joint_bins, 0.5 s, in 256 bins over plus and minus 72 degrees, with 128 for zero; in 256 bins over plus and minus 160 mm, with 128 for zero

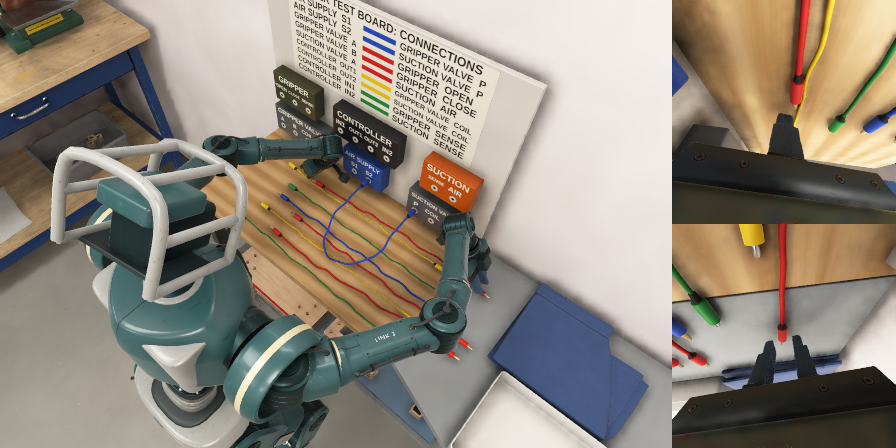R joints 79 31 -93 57 -121 89 -67, 605 -360 36, 6 -50 -87, 99 12 0, 25. L joints 80 17 -96 51 61 -90 118, 617 254 27, 9 49 -87, -99 17 0, 0. Torso joints 406. Base. Camera -78 -468 1105, 44 40 -81, 66 -75 -1

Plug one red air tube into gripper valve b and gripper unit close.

128 128 128 128 128 128 128 57 126 129 128 132 127 128 131 65 128 128 128 128
